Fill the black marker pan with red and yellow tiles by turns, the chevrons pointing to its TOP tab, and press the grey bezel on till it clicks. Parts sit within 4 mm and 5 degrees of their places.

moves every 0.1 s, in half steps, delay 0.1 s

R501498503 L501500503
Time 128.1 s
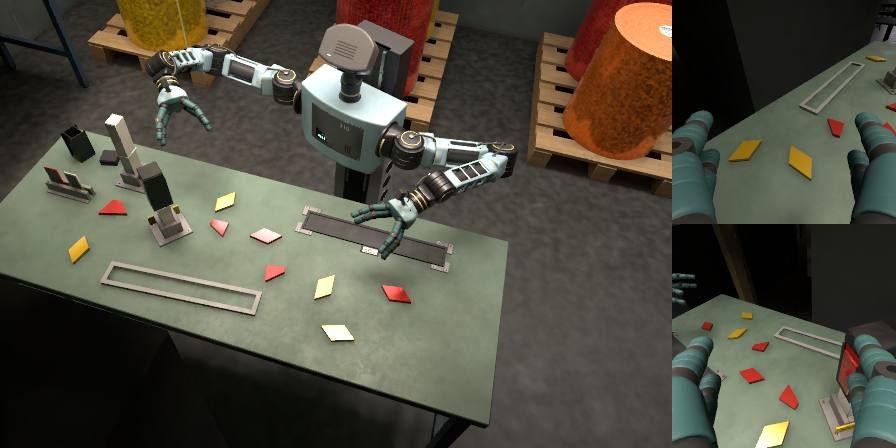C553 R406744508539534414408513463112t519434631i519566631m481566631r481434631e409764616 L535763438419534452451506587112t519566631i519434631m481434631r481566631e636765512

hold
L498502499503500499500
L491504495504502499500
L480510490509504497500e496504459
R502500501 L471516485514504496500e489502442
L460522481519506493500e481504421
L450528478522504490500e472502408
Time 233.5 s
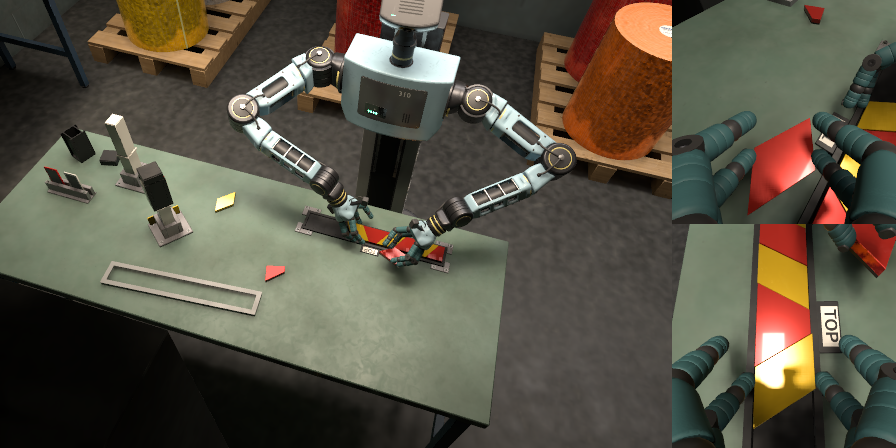C553 R535815480555582484472500404089t519447631i519553631m481536633r481466633e445745529 L558805451425562476469500595045t519531631i519470631m481468631r481532631e665746493

Rm500513498r500483498
Rm500510498r500489498
Rm500507499
R499492502
R499478502m500502500
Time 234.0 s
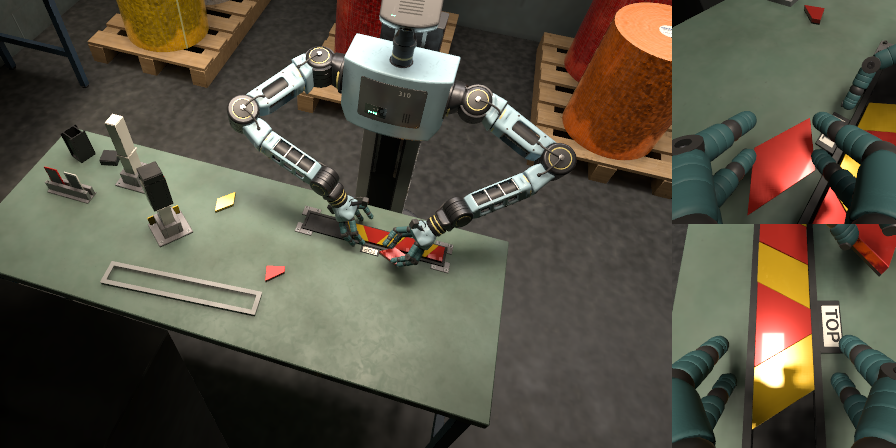C553 R535815480555582484472500404089t519447631i519553631m481552631r481448631e445745529 L558805451425562476469500595045t519531631i519470631m481468631r481532631e665746493

R499462502
R499446502
R501444503
R499448502
R501462503
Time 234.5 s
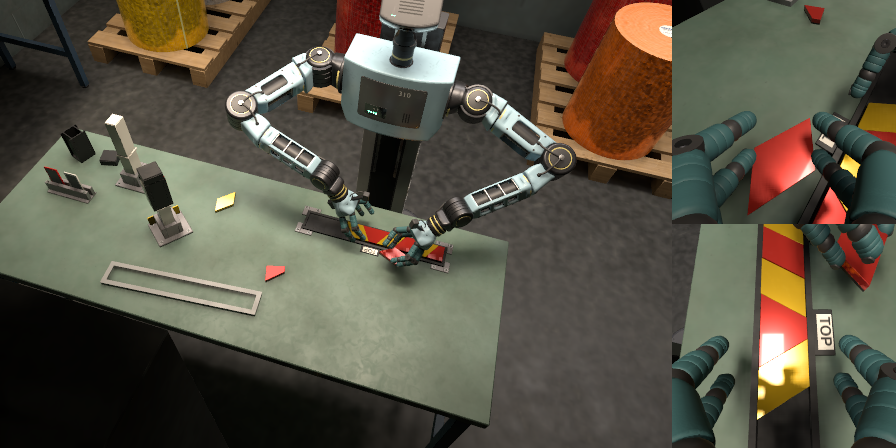C553 R535808480555582483472499404089t519447631i519553631m481553631r481447631e444742530 L558805451425562476469500595045t519531631i519470631m481468631r481532631e665746493

hold
hold
hold
hold
hold
Re500526508
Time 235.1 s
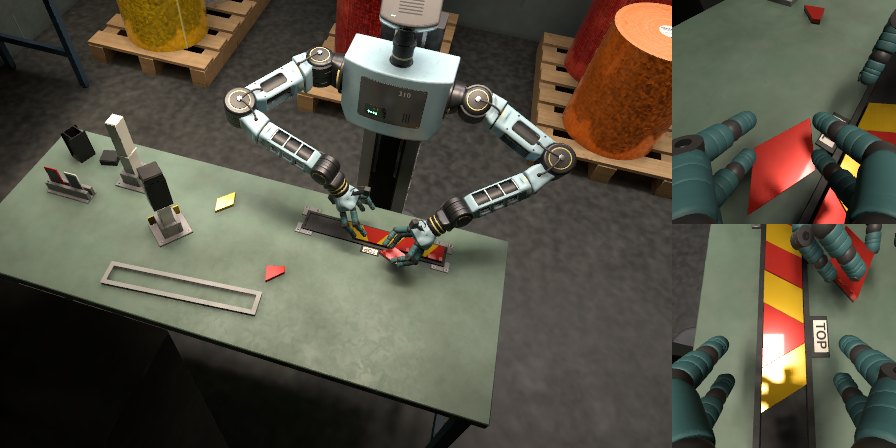C553 R535803480555582484472500404089t519447631i519553631m481553631r481447631e443740530 L558805451425562476469500595045t519531631i519470631m481468631r481532631e665746493

Re501554517
Re504582526
R497500501500500500500e511592531
Re517596533
Re525596535
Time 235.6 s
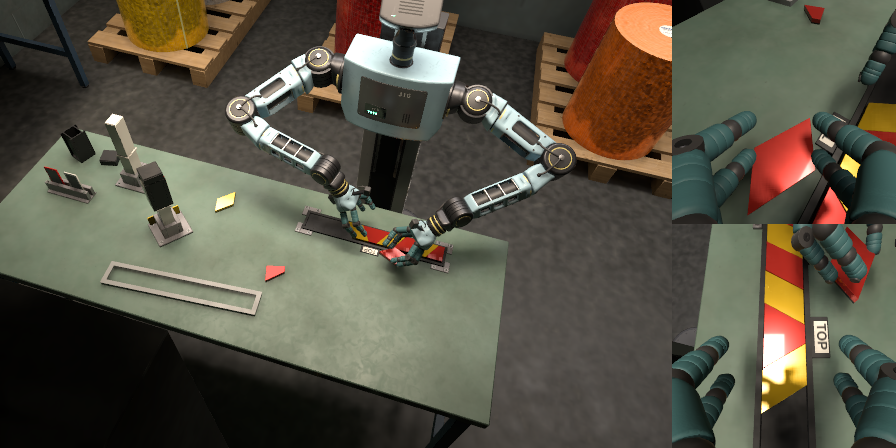C553 R535803480555582484472500404089t519447631i519553631m481553631r481447631e444751534 L558805451425562476469500595045t519531631i519470631m481468631r481532631e665746493

R499500502e533596535
Re541596536
Re550594534
Re547578529
hold
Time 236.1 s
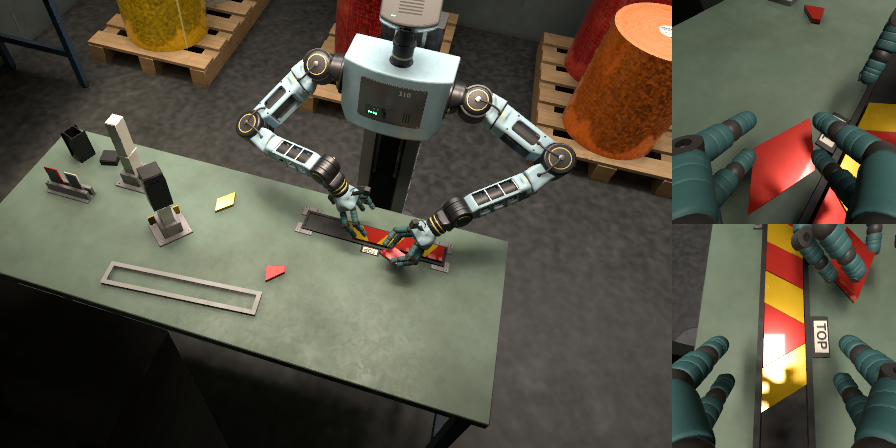C553 R535803480555582484472500404089t519447631i519553631m481553631r481447631e450770541 L558805451425562476469500595045t519531631i519470631m481468631r481532631e665746493

hold
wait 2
R499500502
hold
R499490502500502500500t500504500i500495500m500496500r500505500
R499472502500504500500
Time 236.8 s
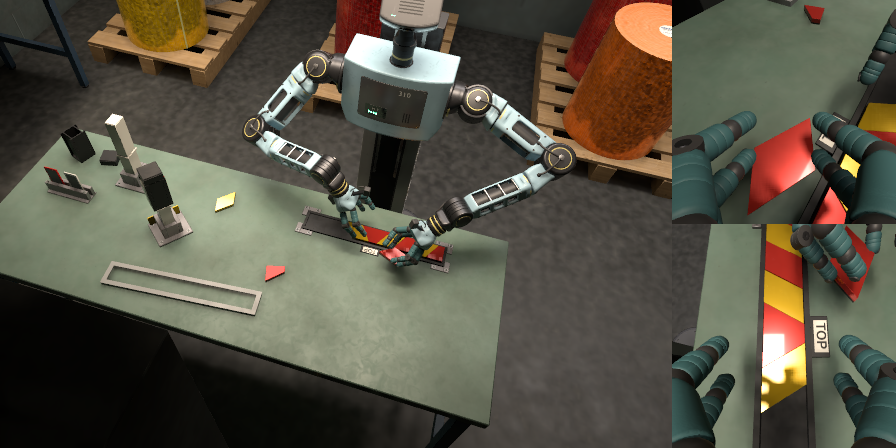C553 R535803480555582484472500404089t519447631i519553631m481553631r481447631e454776543 L558805451425562476469500595045t519531631i519470631m481468631r481532631e665746493

R499444502499508497500t500504500i500495500m500496500r500505500
R499414502499510497500t500504500i500495500m500496500r500505500
R499390502499514497500t500504500i500495500m500496500r500505500 L494498506500502500500
R499372502499516496500t500504500m500496500 L480494517500508500500
R495364503499518496500t500502500i500496500m500497500r500504500e502466454 L463492531500514500500
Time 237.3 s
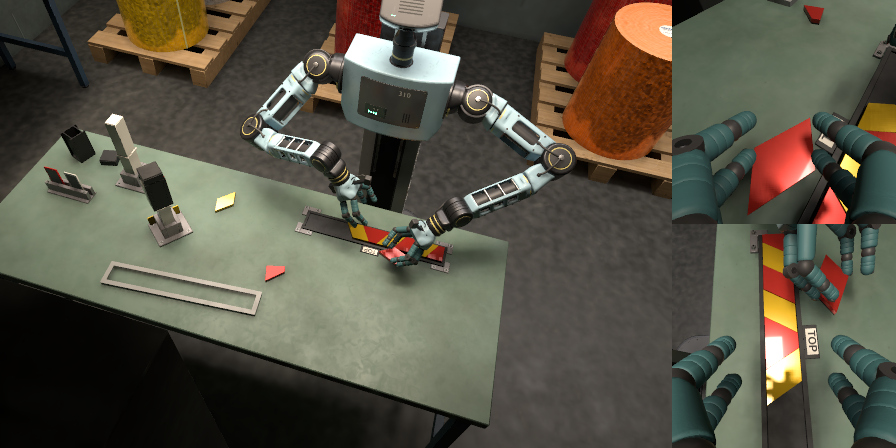C553 R535786479555581479464500407075t519454631i519545631m481547631r481455631e453772538 L557805452425562477470500595045t519531631i519470631m481468631r481532631e665746493

R491360503499520496500t500509500i500486500m500486500r500514500 L444488546500522500500
R477360507497522495500t500502500i500495500m500496500r500504500 L427488559500528500500
R463364512497524495500t500499500i500502500m500500499r500498500 L414490570500534500500
R440376519497528495500t500496500m500505500 L405492575500538500500
R415394524498530493500t500498500m500504500 L400496580500540500500
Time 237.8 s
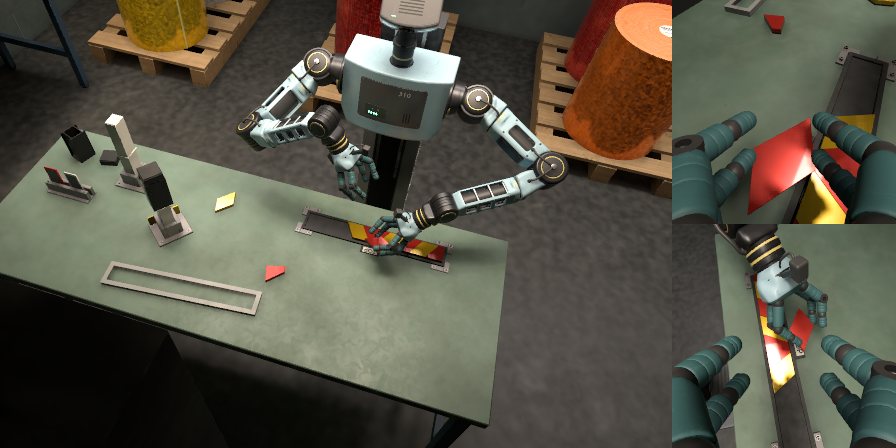C553 R530759480553579469450500414069t519456631i519541631m481542631r481458631e451762531 L542803463422562492489500599045t519531631i519470631m481468631r481532631e658751486

R392418530496532492500e447470557 L400500580500542500500
R377444533495532494500e441482589 L399506582500542500500
R365466536495530494500e441490616 L405510577500540500500
R361484537497530497500e445494636 L415512572499534502500
R360494538497528497500e460496644 L429512560499528502500
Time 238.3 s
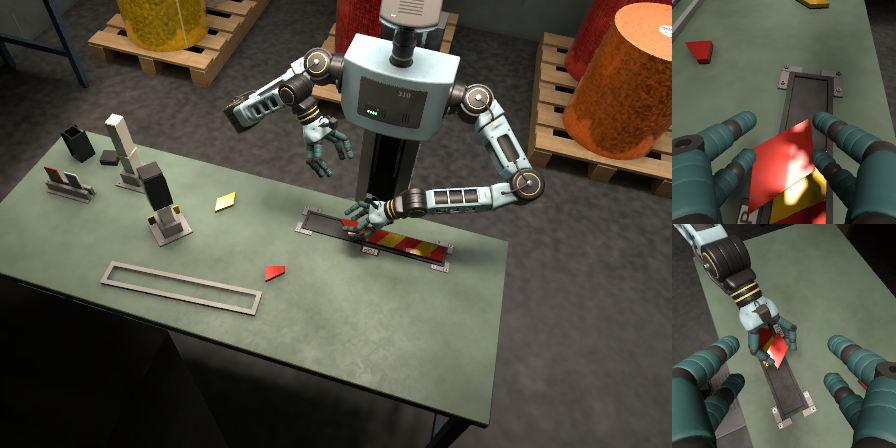C553 R505747486549575455432500427071t519456631i519544631m481544631r481456631e439758549 L523805479423562514517500598045t519531631i519470631m481468631r481532631e641758477

R360498538497528497500e478506640 L445512548500522500500
R362500539496528499500e499522619 L463508532500516500500
R361502537496528499500e516540591
R360502538496530499500
R360502538496530499500e528544559
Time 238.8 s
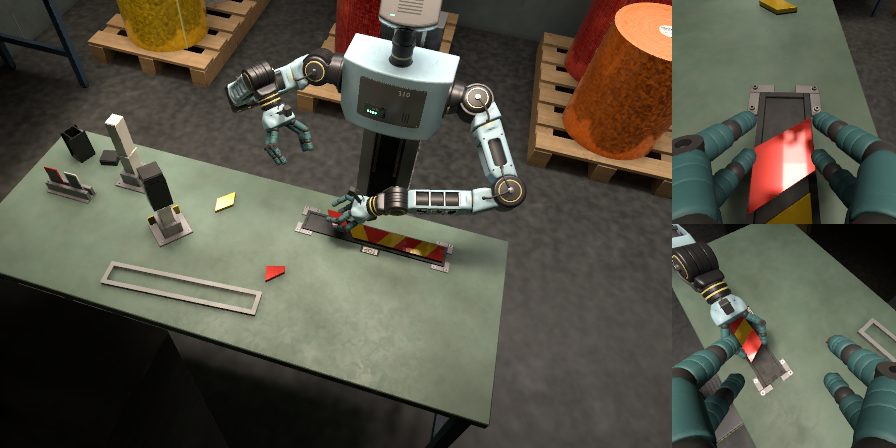C553 R480746493542572445420500439072t519456631i519544631m481544631r481456631e438762569 L515806486424562522528500596045t519531631i519470631m481468631r481532631e632761475

R360504538498530499500e522526559
R360504538498530499500e513506565
R360508538498530499500e514506557
R362518539496532501500e519510554
R369534537496532501500e526518550
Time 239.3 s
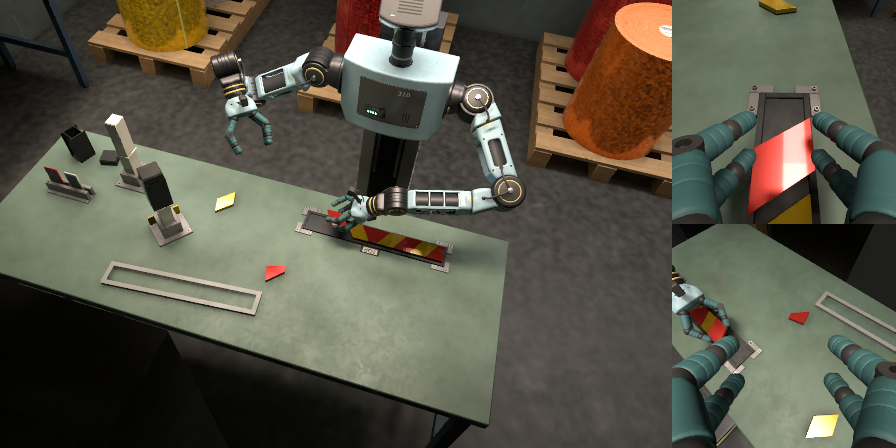C553 R451747500532569435410501457072t519456631i519544631m481544631r481456631e443768581 L515806486424562522528500596045t519531631i519470631m481468631r481532631e632761474

R378558536496534501500e538532547
R394582530496534501500e552546541
R417606525496532501500
R440624519496530501500
R462636513496526501500
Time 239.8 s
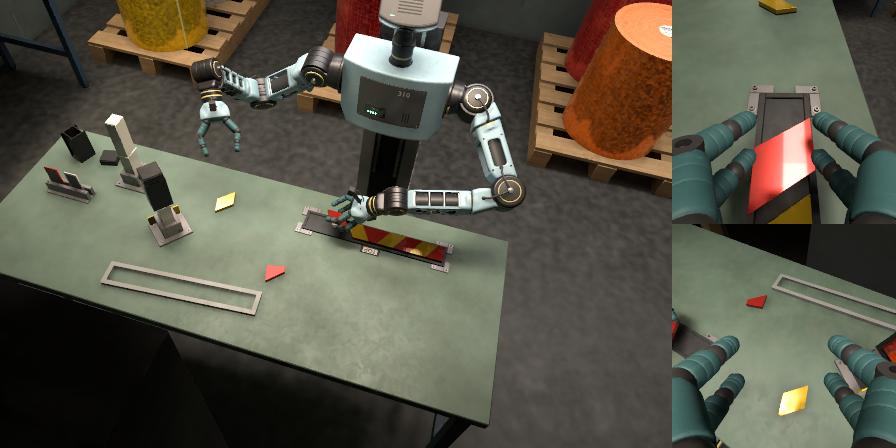C553 R429761506518566427403501477072t519456631i519544631m481544631r481456631e451776590 L515806486424562522528500596045t519531631i519470631m481468631r481532631e632761474

R480642511497524501500
R492644506497522501500
R498640506497520501500
R501632504497518501500e586536514
R503616505499514502500e573528508
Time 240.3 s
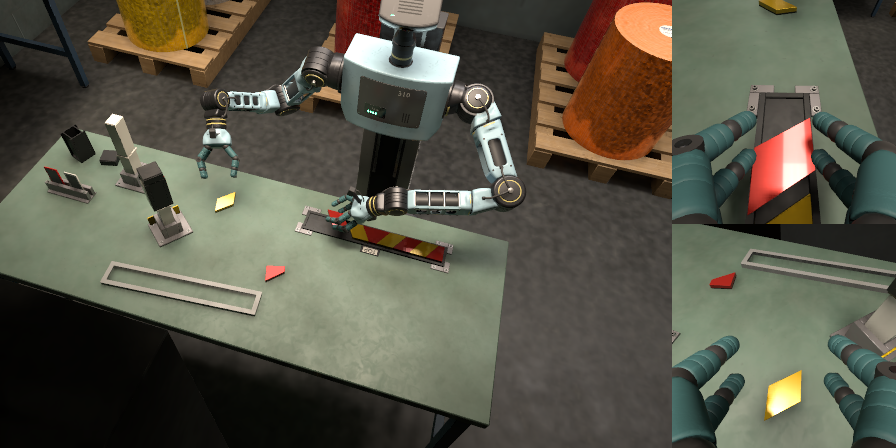C553 R424789507506563423400501493072t519456631i519544631m481544631r481456631e469787596 L515806486424562522528500596045t519531631i519470631m481468631r481532631e632761474

R503590503499512502500
R503562503
R503534503
hold
R502504501500502500500
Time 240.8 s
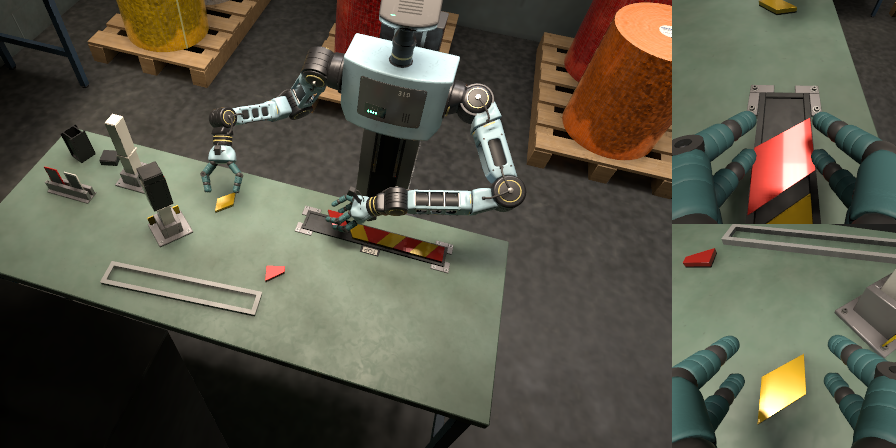C553 R424804507501563422400500499072t519456631i519544631m481544631r481456631e480791597 L515806486424562522528500596045t519531631i519470631m481468631r481532631e632761474

R502500501
hold
hold
hold
R503514499 L511510499498502499500
R503530497 L520522496
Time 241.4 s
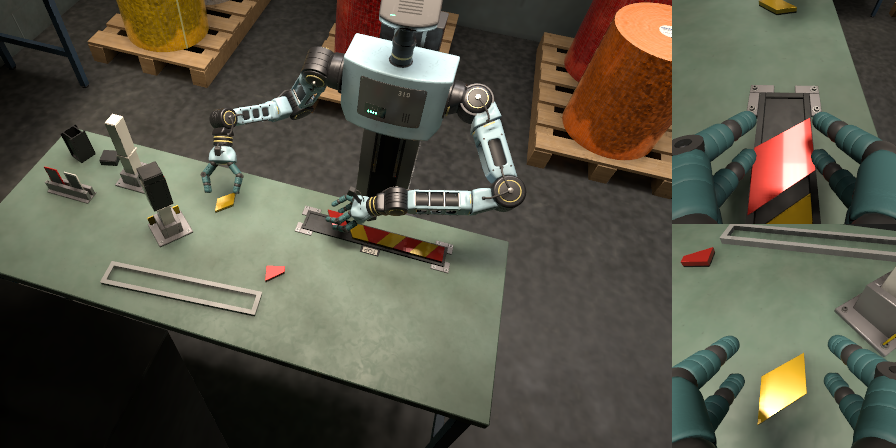C553 R424804507500563422400500500072t519456631i519544631m481544631r481456631e481791597 L515806486424562522528500596045t519531631i519470631m481468631r481532631e632761474

R503548497500502500500 L522532496
R505554497 L518536497499502502500
R503550499499502502500 L513530500
R502540501 L511524497
R501524503 L509516499
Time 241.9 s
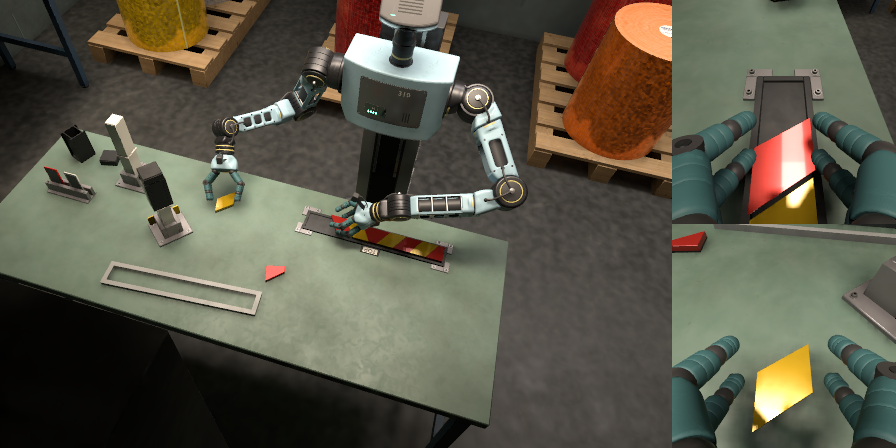C553 R425814506500563422400500500072t519456631i519544631m481544631r481456631e483792597 L518812485425561523529500596045t519531631i519470631m481468631r481532631e634762476

L506512500
L504508501
hold
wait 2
Rt500511500i500488500m500489500r500512500 Lt500512500i500487500m500529491r500471491
Lt500522500i500477500m500518497r500482497
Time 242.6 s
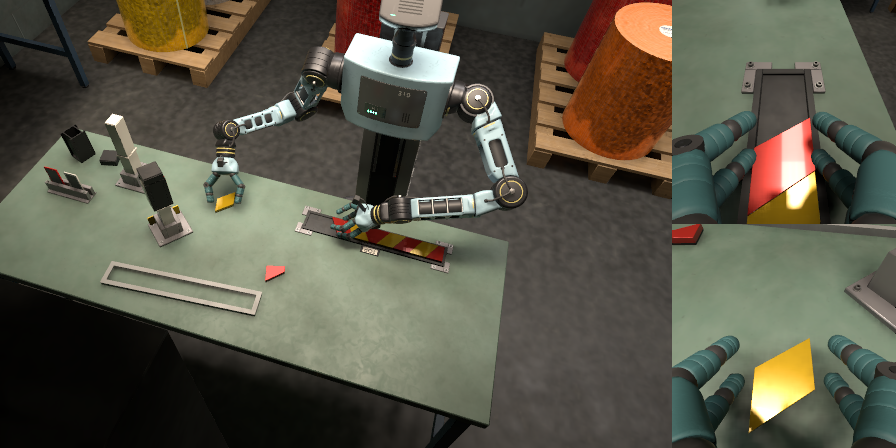C553 R425816506499563422400500501072t519456631i519544631m481544631r481456631e484792597 L519815485424561523529500596045t519531631i519470631m481468631r481532631e635763477

Rt500511500i500488500m500489500r500512500 Lm500515499r500485499
Rt500503499i500495499m500495499r500505499 Lm500511500r500489500
Rt500509498i500485497m500485497r500515497 Lm500508501r500493501
Rt500516496i500475493m500473493r500526493 Lm500504501r500497501
Rt500520495i500471491m500468490r500532490 Lm500501500r500501501
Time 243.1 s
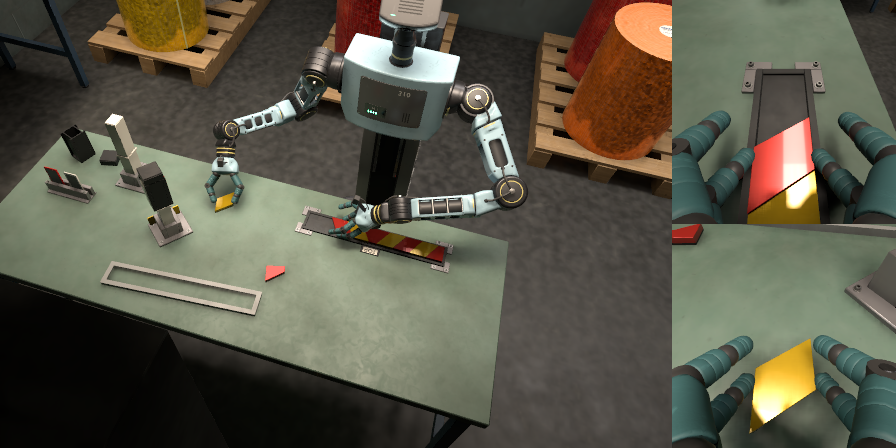C553 R425816506499563422400500501046t519468631i519530631m481534631r481467631e484792597 L519814485425561523529500596088t519552631i519448631m481466633r481533632e635763477

Rt500496501i500508502m500497500r500502500 Lm500497500r500505500
Rm500497500r500502500 Lm500494500r500509500
Rm500496500r500503500 Lm500491499r500512499
Rm500495500 Lm500487499r500514499
Rm500494500r500505500 Lm500487498r500513498
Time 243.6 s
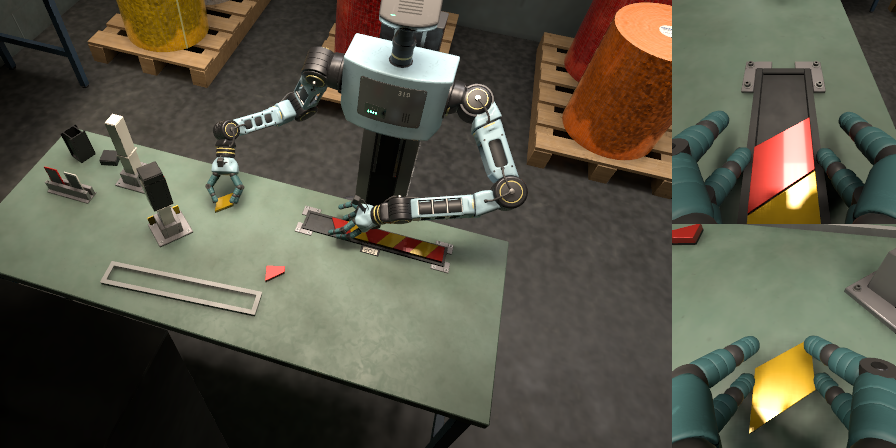C553 R425816506499563422400500501039t519471630i519526631m481534631r481466631e484792597 L519815485425561523529500596089t519553631i519447631m481461633r481540633e635763477

Rm500493500r500506500 Lm500490499
Rr500507500 Lm500494499
R502490501m500493499e500502494 L502488501
R502472501m500492499r500508499e495502496 L502470501
R511450499500496500500r500509499e488498498 L506442500r500501500e510470488
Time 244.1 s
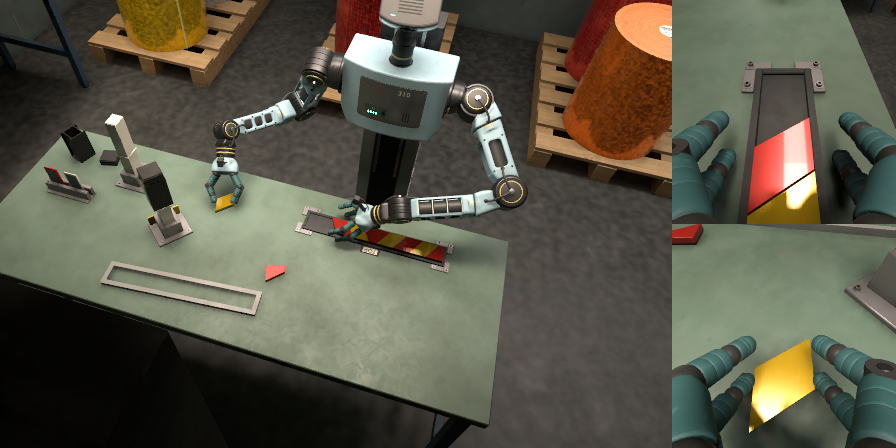C553 R425816506499563422400500501044t519470631i519530631m481533632r481466632e484792597 L519814485425561523529500596089t519553631i519447631m481448632r481552631e635763477

R526432496500488500500m500491499 L516418496
R552434489500478500500r500510499 L541406490m500499500
R576450484500466500500m500490498r500510498 L573412481
R594466479500458500500r500511498 L596426475
R605476478499454497500m500489498e487496500 L603440471502500501500
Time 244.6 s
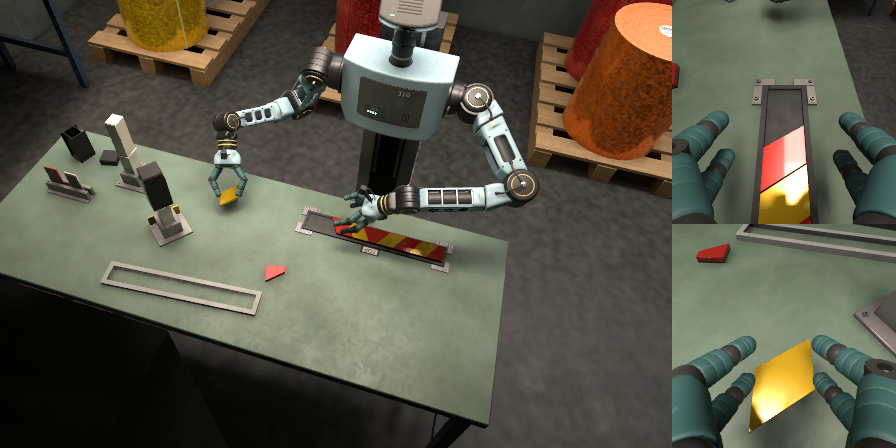C553 R431805505507563423400499491044t519470631i519530631m481533632r481466632e481791598 L524800483424562522529501596089t519553631i519447631m481447631r481553631e641755476

R608480477499452497500r500512498e487498494 L594452475
R608482477499450497500m500488498e484500491 L575464479
R606486476500450500500m500487498r500513498e481498488 L550476486
R606490476500450500500e478498485 L527486494
R606494476500452500500r500514497e477500480
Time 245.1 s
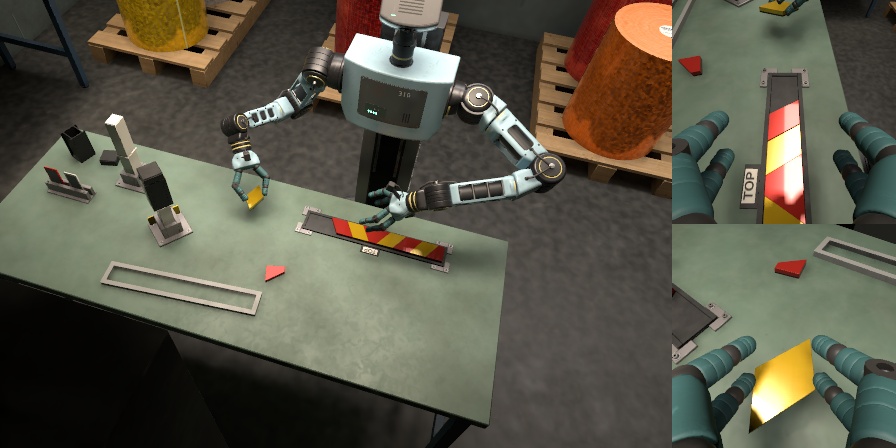C553 R453801500531563429408500460044t519470631i519530631m481533631r481467632e479790597 L541790478424561522528500596089t519553631i519447631m481447631r481553631e657747484

R608498477501450498500m500486497e476502476
R607502479501452498500r500515497 L502500501
R607504479500450500500m500485497
R607508479498452499500m500484497r500515497
R608512477498450499500e479508454
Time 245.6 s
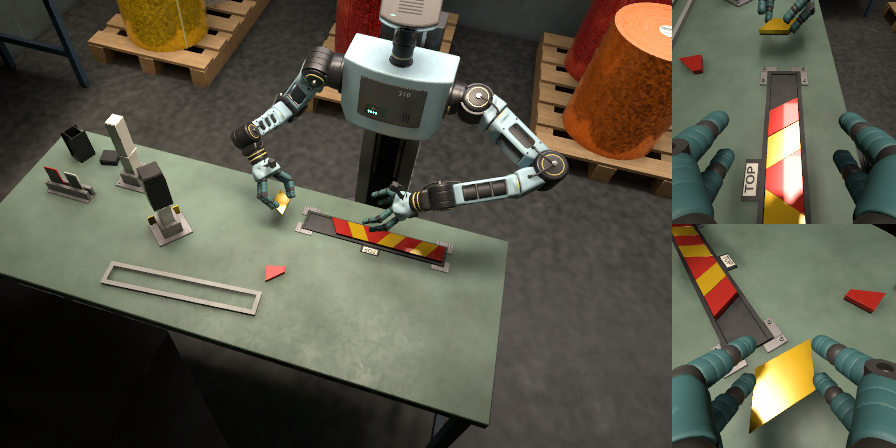C553 R475801495553563443427500432044t519470631i519530631m481533631r481467631e474790593 L543790477424561523529500596089t519553631i519447631m481447631r481553631e658747484

R606516476501452498500r500516497e484510445
R606518476501452498500m500483496e486512437
R601518479500454500500r500517496e490510436
R594518481498458499500m500482496e494510437
R578514484498464499500m500482496r500518496e499508443
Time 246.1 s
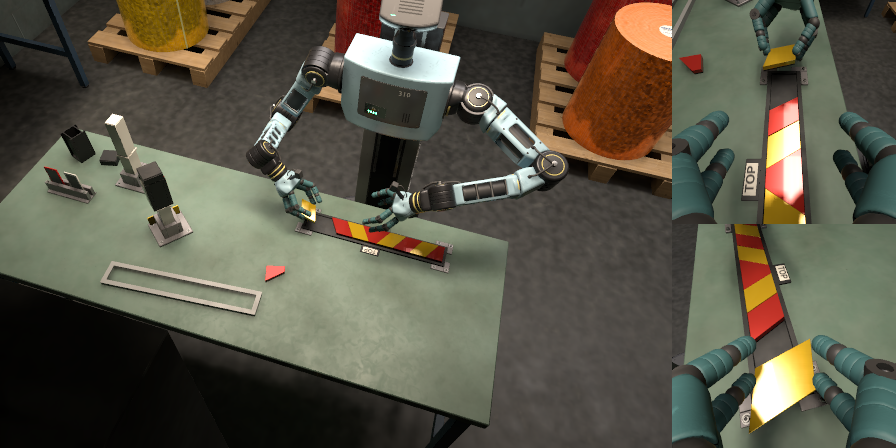C553 R496804490569563464453500412044t519470631i519530631m481533631r481467631e471792582 L543790477424561523529500596089t519553631i519447631m481447631r481553631e658747484

R562510488500472500500m500481496e502508453
R542506492500480500500
Rr500519496
Rm500480496
hold
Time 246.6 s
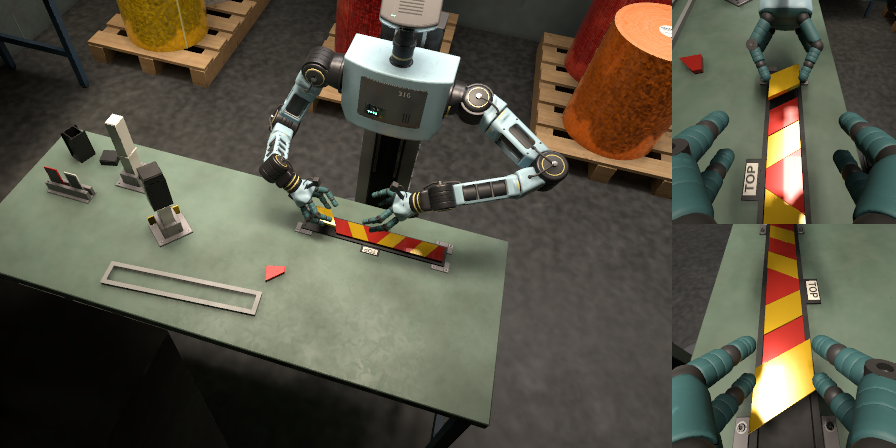C553 R508806488574563478471500404044t519470631i519530631m481533631r481467631e471793573 L543790477424561523529500596089t519553631i519447631m481447631r481553631e658747484

Rm500479495r500520495
hold
R499502502m500478495r500521495
R497514501
R496526501498498499500r500522495
R497534501m500477495
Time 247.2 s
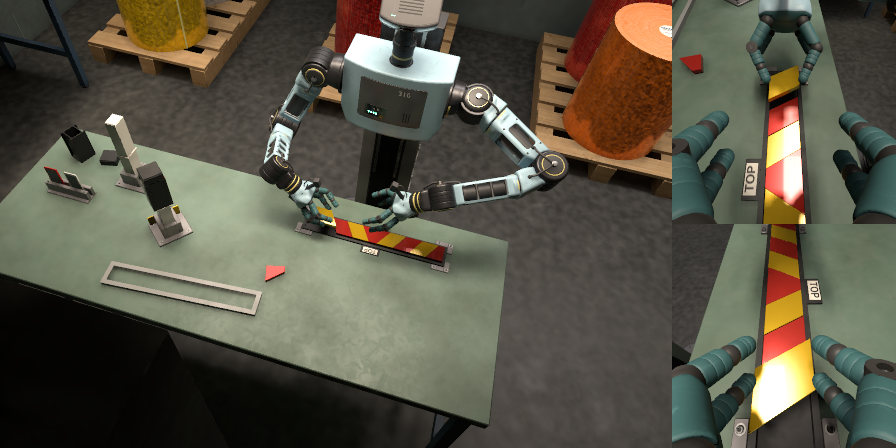C553 R509807488575563478472500404044t519470631i519530631m481533631r481467631e471793573 L543790477424561523529500596089t519553631i519447631m481447631r481553631e658747484

R497536501
R504528501500500500500r500523494
R506522500m500476494
R506516500
R504512501m500475494r500524494
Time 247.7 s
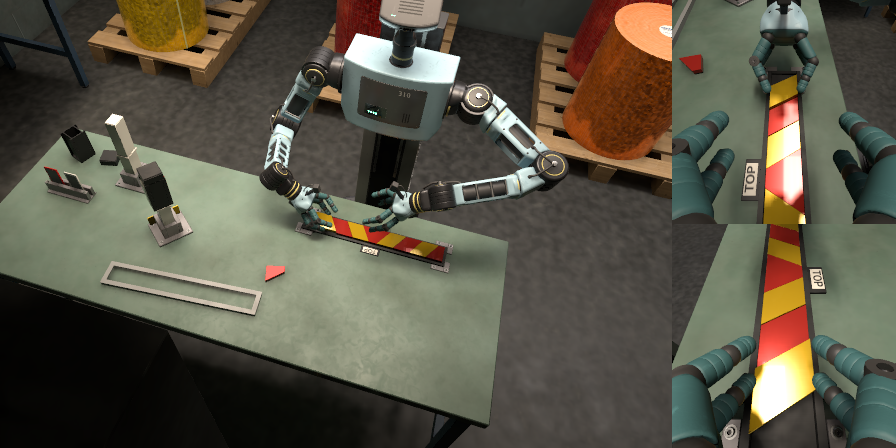C553 R509813487575562478472500404044t519470631i519530631m481533631r481467631e471794574 L543790477424561523529500596089t519553631i519447631m481447631r481553631e658747484

R501508503
hold
Rm500474494r500525494
Rr500525493
Rm500473493r500526493
hold
R499500502
Rr500527493
Rm500472492
hold
Rr500528492
Rm500471492
hold
Rr500529492
Rt500492500i500508500m500478494r500522494
Rt500480500i500520500m500491499r500509499
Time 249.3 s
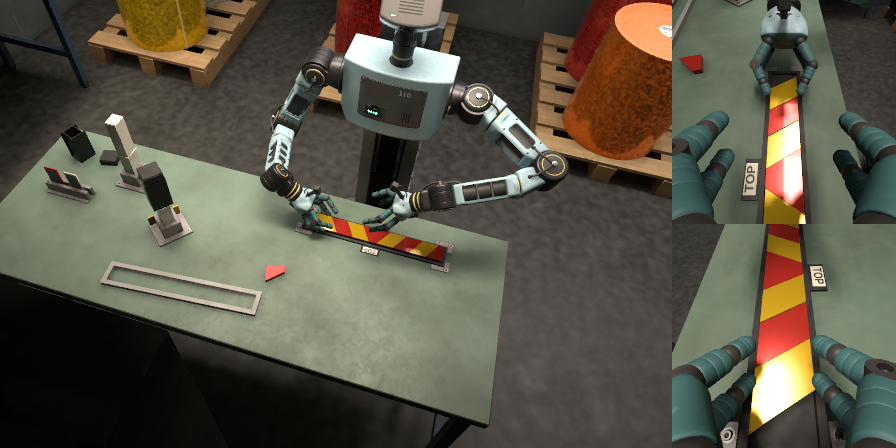C553 R509815487575563478472500404044t519470631i519530631m481532631r481467631e472794575 L543790477424561523529500596089t519553631i519447631m481447631r481553631e658747484

Rt500478500i500522500m500497501r500502501
Rm500501501r500498501
Rt500493500m500504501r500495501
Rm500507501r500492501
Rm500510500r500488501
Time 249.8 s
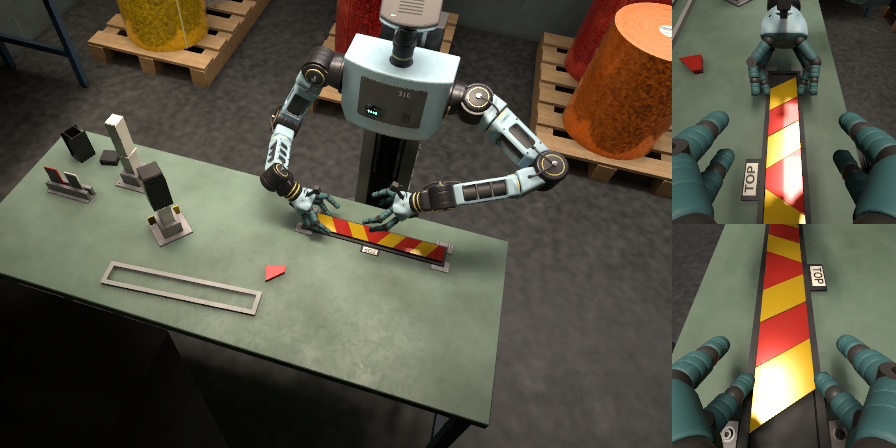C553 R509815487575563478472500404089t519447631i519552631m481536632r481464632e472794575 L543790477424561523529500596089t519553631i519447631m481447631r481553631e658747484

Rm500514499r500486499
Rm500513498r500488498
Rr500491498
R502494501m500506499
R502478501
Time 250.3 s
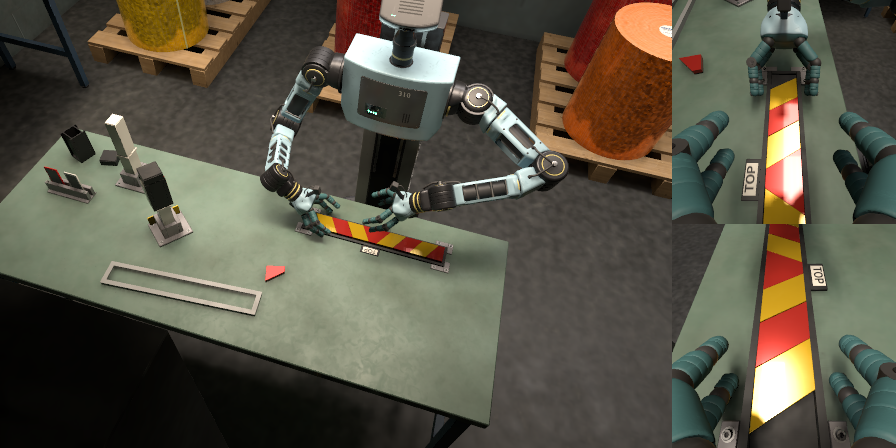C553 R509815487575563478472500404090t519447631i519553631m481551631r481449631e472794575 L543790477424561523529500596089t519553631i519447631m481447631r481553631e658747484

R498460499500502500500
R489442488500512500500
R476438476501522498500
R464450462499534497500e502502488
R454468452499542497500e509504492
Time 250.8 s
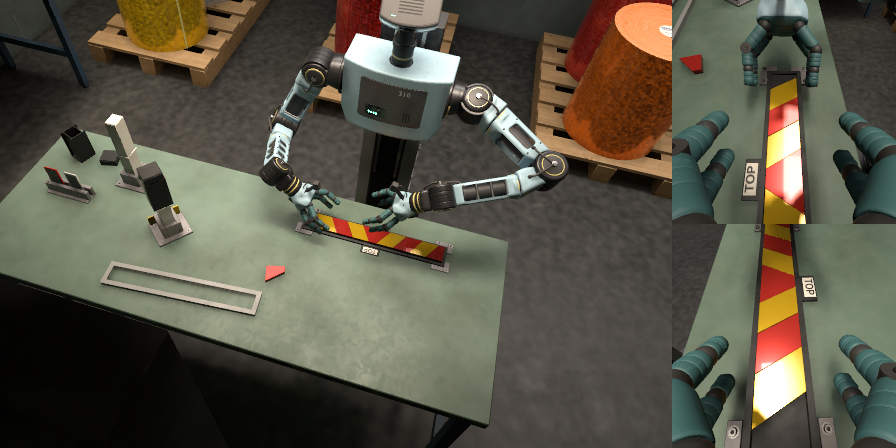C553 R508807486574563475467500405090t519447631i519553631m481553631r481447631e470793573 L543790477424561523529500596089t519553631i519447631m481447631r481553631e658747484

R449482447499548497500e514506494
R448488444499550497500e514506494
R447492442498550499500e514506494
R447492442498550499500e518508491
R447494442496550499500
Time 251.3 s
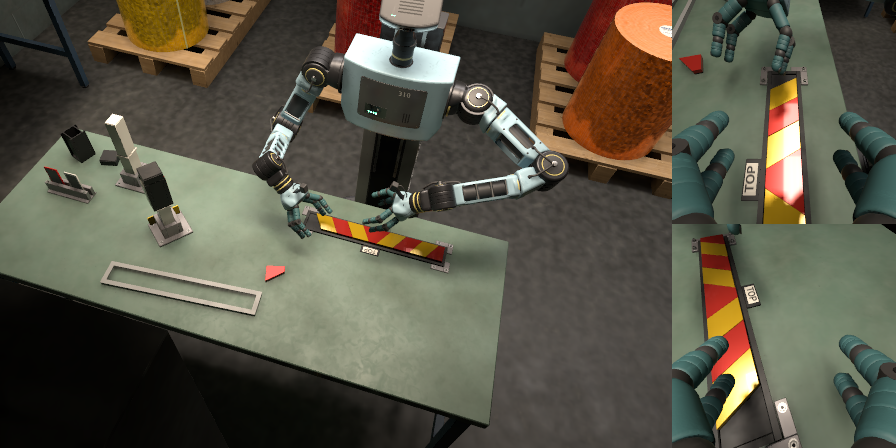C553 R497802474563561453440501420090t519447631i519553631m481553631r481447631e472794572 L543790477424561523529500596089t519553631i519447631m481447631r481553631e658747484

R446498444496552499500
R446500444496552499500
R446502444498552499500
R446504444498550499500e528510477
R447506442497550501500e532510472
